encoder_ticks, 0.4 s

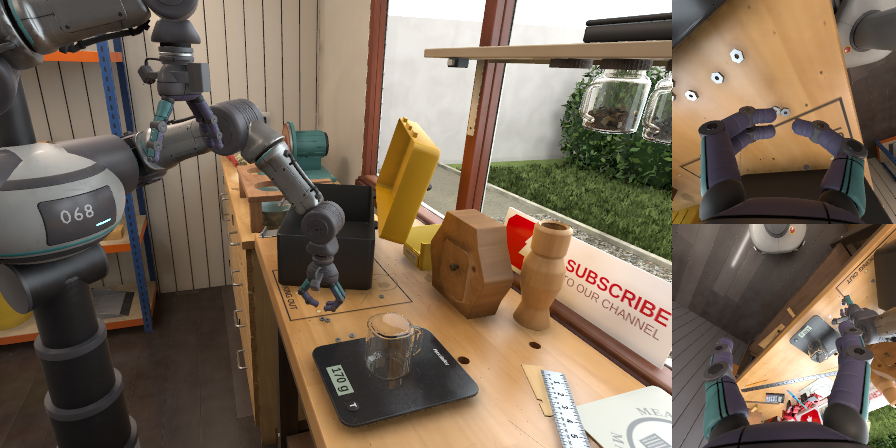R joints 143 -11 56 41 155 106 135, 325 23 357, 0 0 -100, 0 100 0, 83, tips 0 -50 96, 8 49 97, -8 49 97. L joints 116 3 -6 75 5 -42 2, 410 226 35, 0 0 -100, -98 -21 0, 11, tips 0 12 84, 8 -11 85, -8 -11 85. Torso joints 390. Camera 722 -346 462, -42 83 -37, 89 46 3
3671,1917,2681,2516,3809,3254,3585,83,0,-50,96,8,49,97,-8,49,97,3373,2086,1983,2900,2110,1571,2076,11,0,12,84,8,-11,85,-8,-11,85,390

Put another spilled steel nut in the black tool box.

3671,1917,2681,2516,3809,3254,3585,83,0,-50,96,8,49,97,-8,49,97,3362,2080,1970,2888,2133,1569,2128,12,0,12,84,8,-12,85,-8,-12,85,390
